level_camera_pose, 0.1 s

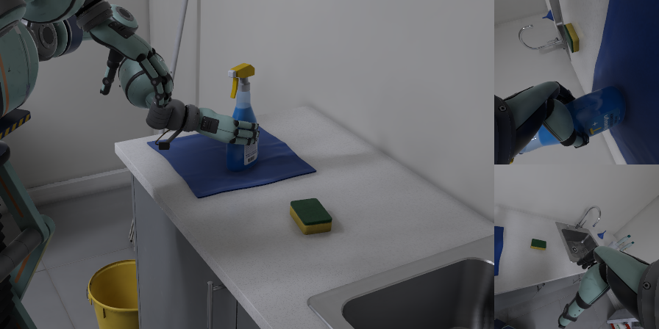R -187 463 1154, 0 100 0, 96 0 -28, 96, tips 15 -12 123, 21 106 124, 4 106 125, -13 107 122. L 12 712 1531, 59 34 73, -78 0 63, 49, tips 15 -12 124, 21 -78 125, 4 -75 125, -12 -73 122. Camera 807, 1 46 89, 100 -3 0
R453616539500600500596500472096t500500500i500500500m500500500r500500500 L503678633559534573422500563049t500500500i500500500m500500500r500500500

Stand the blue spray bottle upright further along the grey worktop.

L503678633559534573422500563031t503460489i499522495m500510497r500501500
